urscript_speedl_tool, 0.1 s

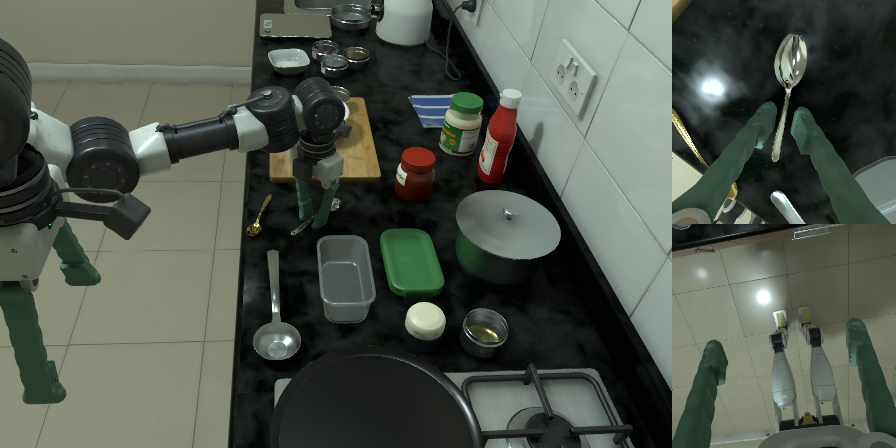R -235 462 351, 0 100 0, 8 0 -100, 124. L -1 751 863, 0 100 0, 73 1 -68, 18. Camera 765, 4 66 75, 100 -6 0

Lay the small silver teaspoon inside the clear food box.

speedl(in_tool([0.000, 0.000, 0.000, 0.00, 0.00, 0.00]), a=5) # right
rq_move(0) # right
speedl(in_tool([0.000, 0.000, 0.000, 0.00, 0.00, 0.00]), a=5) # left
rq_move(243) # left
